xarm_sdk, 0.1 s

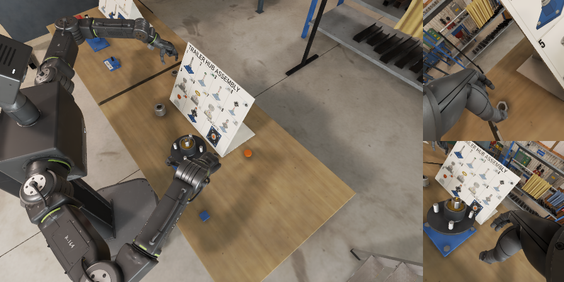R 499 -206 193, -12 17 -98, 81 59 0, 55, tips 13 6 105, 20 73 105, 6 73 105, -8 34 55, -18 33 50. L 505 440 122, -3 -13 -99, -98 -18 5, 34, tips 12 -6 105, 13 -70 105, 5 -37 62, -9 -34 55, -18 -33 50. Base. Camera 444 -573 936, 13 52 -84, 96 -29 -3
right.set_servo_cartesian([499.3, -206.4, 193.0, 179.8, -12.1, 125.9])
right.set_gripper_position(575)
right.move_thumb(12.7, 5.6, 104.5)
right.move_index(19.9, 72.6, 105.3)
right.move_middle(5.7, 73.0, 105.3)
right.move_ring(-8.0, 33.7, 55.5)
right.move_little(-18.2, 32.6, 49.6)
left.set_servo_cartesian([505.2, 439.5, 122.3, 177.1, -6.8, -79.5])
left.set_gripper_position(363)
left.move_thumb(12.4, -6.1, 104.5)
left.move_index(12.7, -69.7, 105.3)
left.move_middle(4.9, -36.7, 62.0)
left.move_ring(-8.7, -33.7, 55.3)
left.move_little(-18.0, -32.8, 50.3)
base.move(0.0, 0.0, 0.0)

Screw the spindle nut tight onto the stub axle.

right.set_servo_cartesian([511.6, -270.5, 185.8, 180.2, -17.4, 124.8])
right.set_gripper_position(574)
right.move_thumb(12.6, 5.7, 104.5)
right.move_index(19.9, 72.1, 105.3)
right.move_middle(5.7, 72.8, 105.3)
right.move_ring(-8.0, 34.1, 55.1)
right.move_little(-18.0, 32.7, 49.0)
left.set_servo_cartesian([515.5, 470.1, 86.4, 178.8, -1.7, -64.1])
left.set_gripper_position(365)
left.move_thumb(12.5, -7.0, 104.1)
left.move_index(12.8, -72.1, 105.2)
left.move_middle(4.6, -36.7, 62.5)
left.move_ring(-9.0, -33.8, 55.7)
left.move_little(-17.9, -32.8, 50.9)
base.move(0.0, -0.1, 0.0)
